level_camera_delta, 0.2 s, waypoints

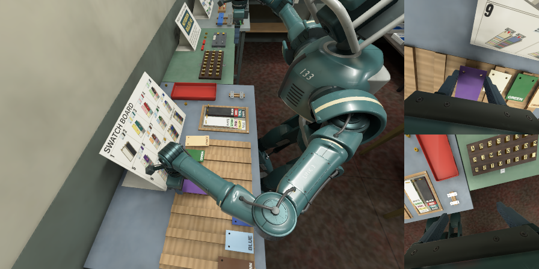R 149 427 950, 0 100 0, 13 0 99, 110. L -113 661 278, 0 100 0, 13 0 99, 57. Base. Camera 1515, -4 79 61, 100 5 0

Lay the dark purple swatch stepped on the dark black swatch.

R500500500 L510480533500500500489 B500500500
